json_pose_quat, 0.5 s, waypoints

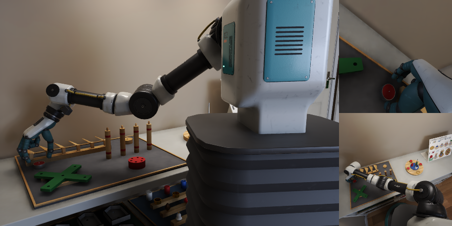R 640 -327 867, 0 0 -100, 86 50 0, 51, tips 15 14 124, 23 80 126, 6 80 125, -10 40 66, -21 39 60. Base. Camera 258 606 1205, -8 -98 -20, -100 8 0
{"arm": {"position": [0.640, -0.327, 0.867], "rotation": [0.001, 0.499, 0.867, 0.000], "gripper": 0.051, "thumb": [0.015, 0.014, 0.124], "index": [0.023, 0.080, 0.126], "middle": [0.006, 0.080, 0.125], "ring": [-0.010, 0.040, 0.066], "little": [-0.021, 0.039, 0.060]}, "base": [0.000, 0.000, 0.000]}

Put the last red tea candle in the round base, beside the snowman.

{"arm": {"position": [0.640, -0.328, 0.848], "gripper": 0.044, "thumb": [0.016, 0.020, 0.123], "index": [0.023, 0.077, 0.125], "middle": [0.006, 0.077, 0.124], "little": [-0.022, 0.040, 0.059]}}
